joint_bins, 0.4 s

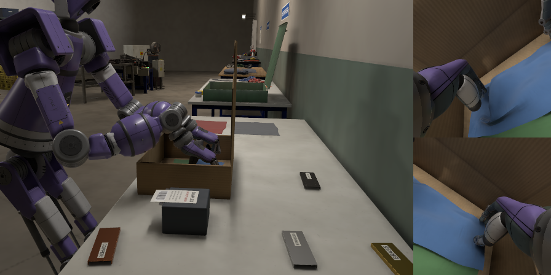R joints 44 21 -32 98 8 -74 35, 543 -128 830, 2 0 -100, 100 -1 2, 40, tips 15 19 124, 21 74 125, 4 74 125, -13 75 121. L joints 45 18 -41 97 -4 -69 44, 551 81 828, 17 5 -98, -98 2 -17, 0, tips 21 -44 80, 17 -47 124, 6 -44 75, -10 -40 66. Torso joints 466. Base. Camera 640 -1192 1251, -8 96 -25, 100 9 1

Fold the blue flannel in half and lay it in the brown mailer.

128 128 128 127 128 129 128 105 128 128 128 128 128 128 128 128 128 128 128 128 128 128 128 127 128 129 128 0 128 128 128 128 128 128 128 128 128 128 128 128 128 128 128 128
